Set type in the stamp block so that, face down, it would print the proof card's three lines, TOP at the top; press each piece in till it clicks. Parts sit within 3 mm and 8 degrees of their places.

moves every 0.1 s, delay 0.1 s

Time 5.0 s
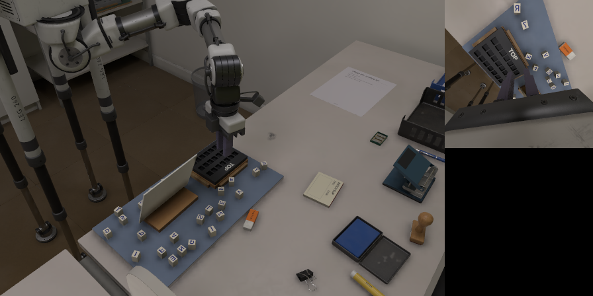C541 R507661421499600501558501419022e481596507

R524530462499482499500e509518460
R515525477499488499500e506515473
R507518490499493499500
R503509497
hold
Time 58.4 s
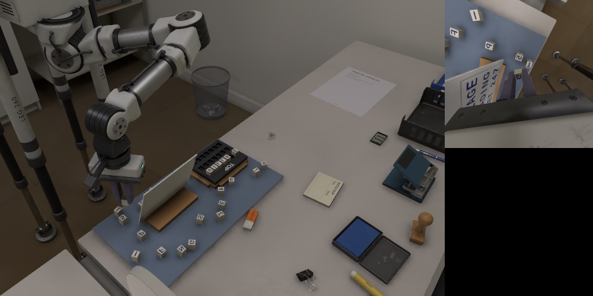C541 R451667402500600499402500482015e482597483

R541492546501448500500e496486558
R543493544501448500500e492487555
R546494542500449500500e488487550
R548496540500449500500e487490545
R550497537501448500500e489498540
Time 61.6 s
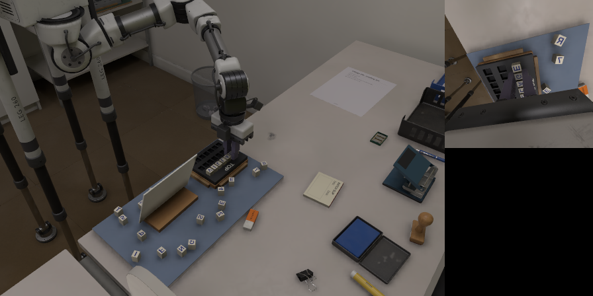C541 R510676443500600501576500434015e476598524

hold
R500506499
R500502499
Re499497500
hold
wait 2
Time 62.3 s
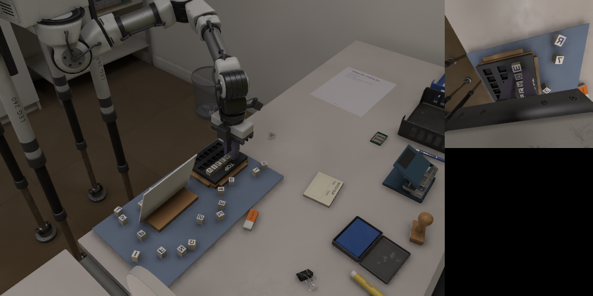C541 R510676443500600501576500434015e476597524

R499502499500500500510
R499502499500500500506
hold
hold
R500500500
hold
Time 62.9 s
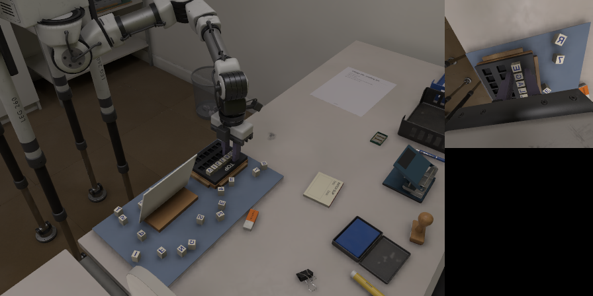C541 R509677443500600501576500434021e476597524

R501495501499502500500
R501487501499504500500
R505481504500513500500
R511481509500527500500
R517486511500539500500e499502504
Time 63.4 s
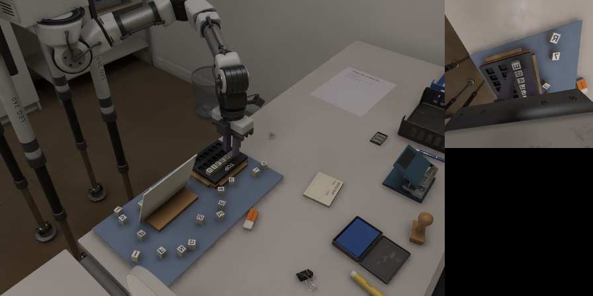C541 R511670444500600500565500424021e474596526

R520492508500545500500e501505501
R521496503500547500500e504508496
R521500498500547500500e507512491
R521502494500547499500e508513488
R520504491500548499500e508512486
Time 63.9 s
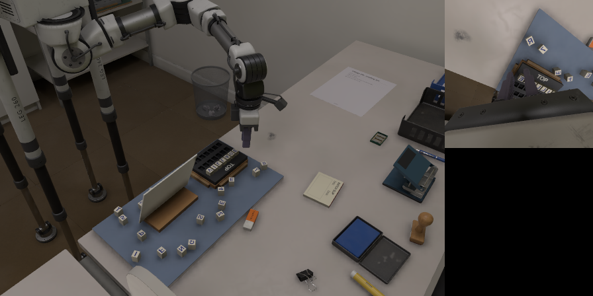C541 R523668446500600500477499403021e477601523

R519506488500548499500e509511482
R518507487500547499500e509512481
R515507487500544499500e508512482
R512507488500539499500e506508484
R508506491500530499500
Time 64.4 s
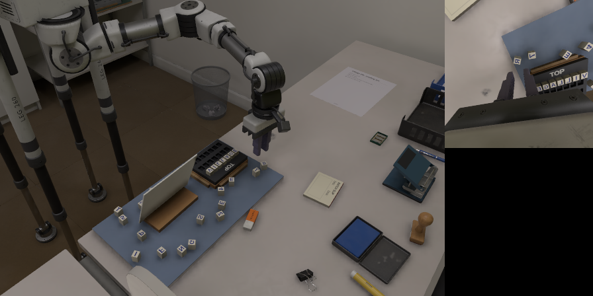C541 R532671439500600500412500453021e481607514

R504505495500519500500
R502503498500510500500
hold
R500500500
hold
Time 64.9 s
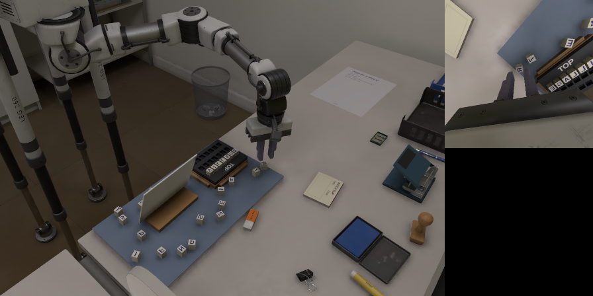C541 R533673437500600500405500470021e482609512

hold
R499507500
R498514500500501500500
R499516500
R500514500
R500510500
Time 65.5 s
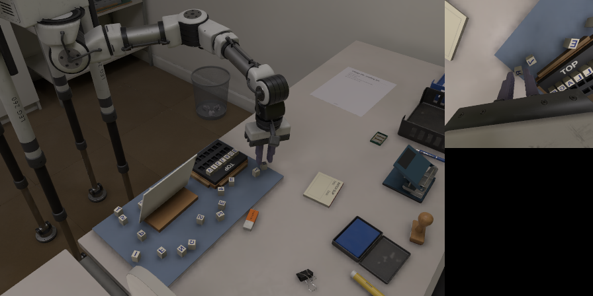C541 R533678437500600500404500471021e482612512

R500506500
hold
R500501500
hold
hold
R500500500500500500479
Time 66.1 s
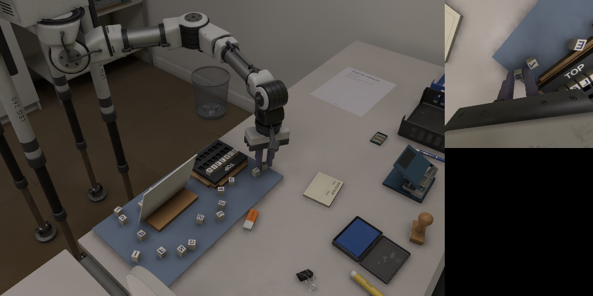C541 R533680437500600500404500471021e482613512

hold
hold
hold
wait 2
R500498500
R500490500
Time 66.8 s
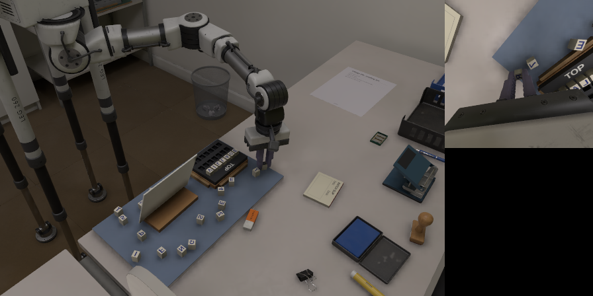C541 R533680437500600500404500471015e482613512

R499481500500501500500e499486500
R491476499500508500500
R479477497500517500500
R462481494500527500500
R446485492500534500500e494489515
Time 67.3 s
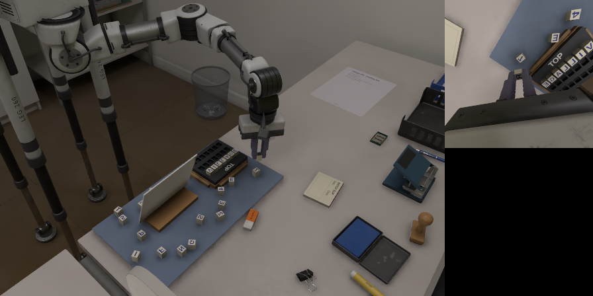C541 R523669436500600500400500495015e480607516

R439490491500536500500e494491514
R438494491500536501500e496497510
R445500491500533501500e498500506
R455504493500529501500e500503501
R470507495500522501500e501506499
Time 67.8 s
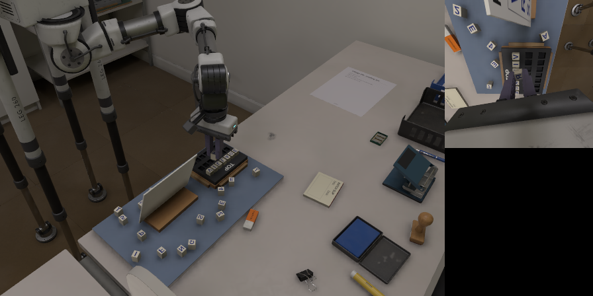C541 R493667432500600500417500555015e478604521

R484508497500514501500e501505499
R493506499
R498502500500502500500
hold
hold
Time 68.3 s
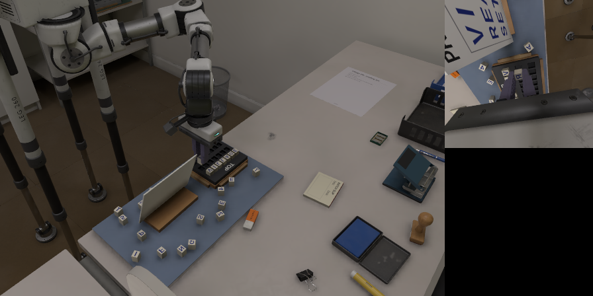C541 R489669431500600500425500566015e479606521

R500506500
R500511500
R500511499
R500508499
R500507500
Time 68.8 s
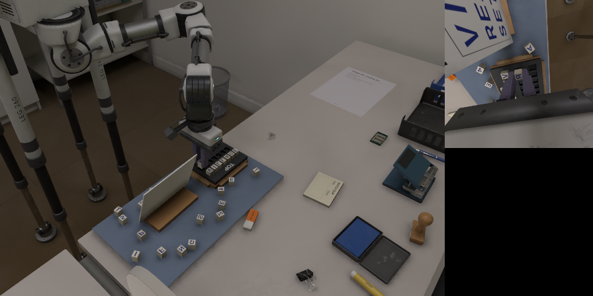C541 R489674431500600500425500566015e479608521

R500507500
R500506500
R500505500
hold
R500501500
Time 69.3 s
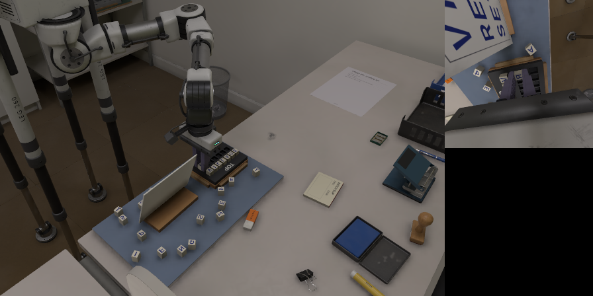C541 R489676431500600500425500566015e479610521

hold
hold
R500504500
R500507500
R500508500
R500509499
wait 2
R500505499
R500502499e500498499
